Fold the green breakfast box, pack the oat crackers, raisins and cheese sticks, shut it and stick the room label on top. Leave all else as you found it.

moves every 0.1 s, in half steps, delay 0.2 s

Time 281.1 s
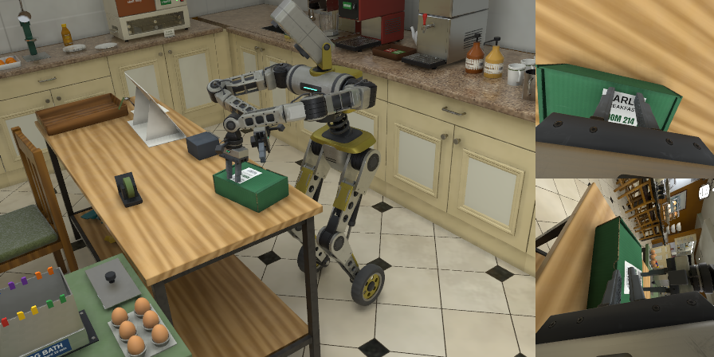C528 R480726707500537407489408463013e429684806 L450726678490599490429500570036e526661675

R488540488 L504504502
R488518488 L506504505
R489504490 L509504509
R495500493 L514506513
R497500496 L519506520
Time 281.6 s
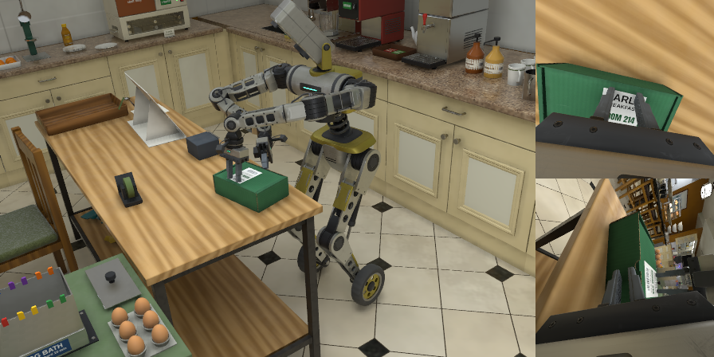C528 R478733705500537407489408463013e431690805 L451726678490599490429500570036e527660674

L528506529
R496500498 L533508534
L536508540
L538508541
L538508541
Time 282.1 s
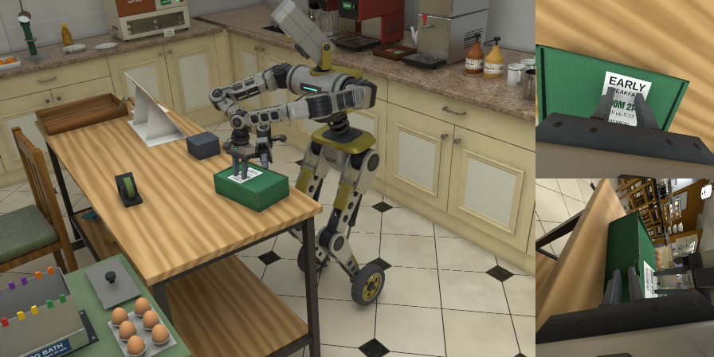C528 R478733705501537407489408463013e431690805 L458726686489599489429500570036e531658671

R495500496500502500500 L539510539e512484494
L535510537e512488494
L534510536
L530510530
L521504521
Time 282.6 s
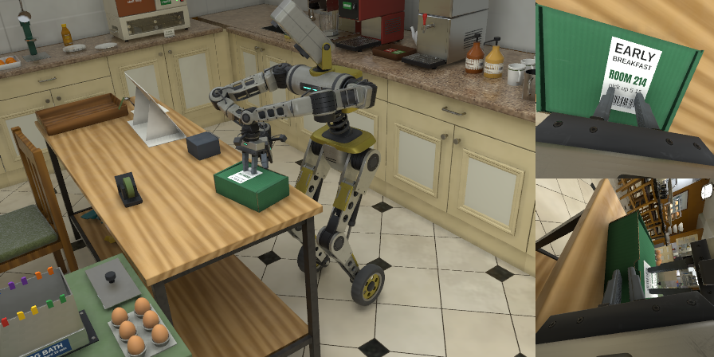C528 R478733705501537407489408463013e431690805 L467727695489599489429500570036e535654669

L513484515
L507462508
L502462501
L500484500
hold
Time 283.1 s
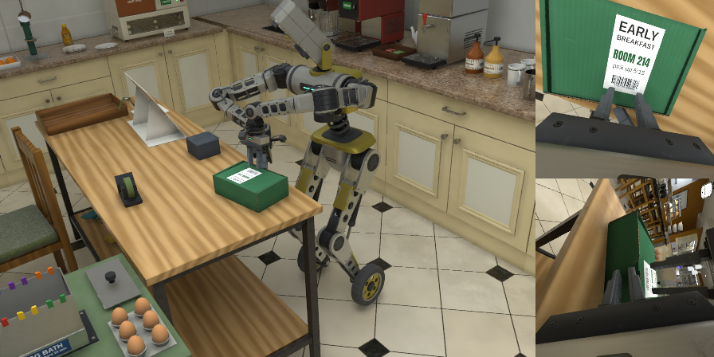C528 R478733704500537407489408463013e431689805 L469721697490599490429500570036e537651669

hold
hold
hold
R532484516500500500527 L531476473
R564464529 L563450448
R575444525 L580438436
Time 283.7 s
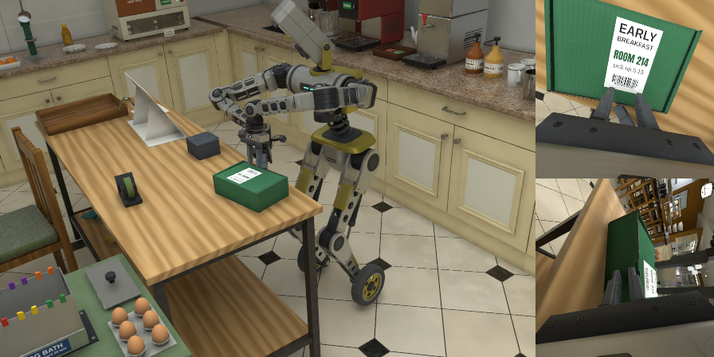C528 R482731706500537407489408463040e431690804 L473718693490599490429500570036e539650668

R562438514e503482448 L577440437e596472471
R535458506 L577442437
L578440435
L576442439
R500500500 L567448444
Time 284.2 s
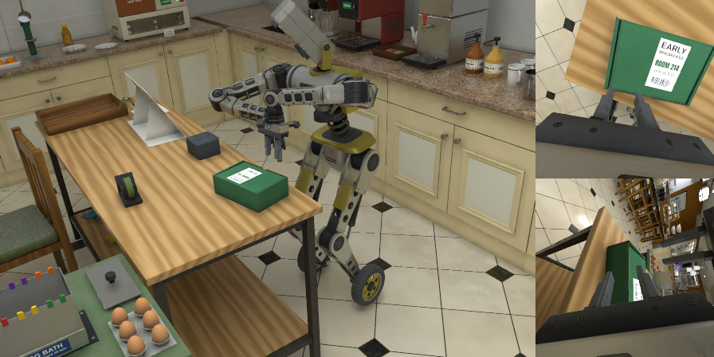C528 R493721709500538407489408463040e431687796 L492704678490599490429499570036e565644659

L544466464
L519484483
hold
hold
hold
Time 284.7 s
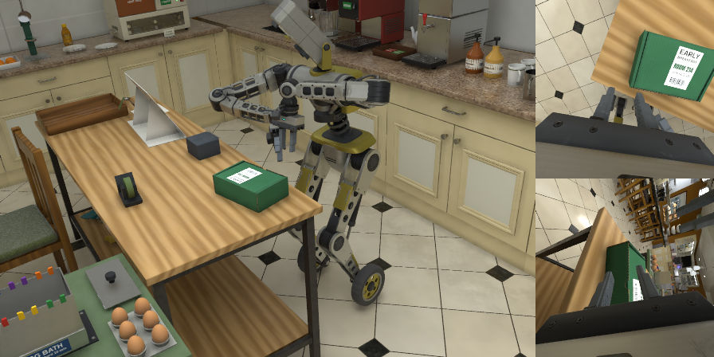C528 R493721709500537407489408463040e431687796 L502696670490599490429500570036e577644658

hold
hold
hold
hold
hold
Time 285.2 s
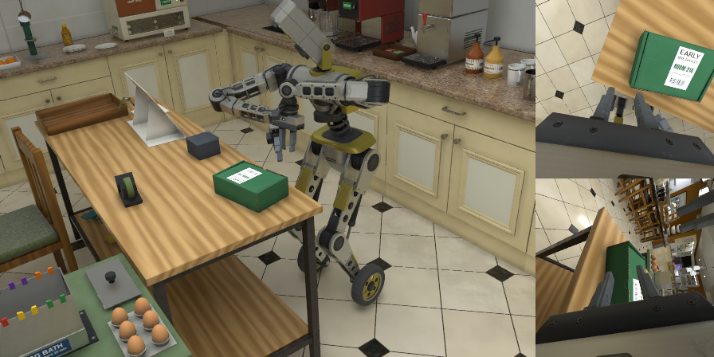C528 R493721709500537407489408463040e431687796 L501696670490599490429500570036e577644658

hold
hold
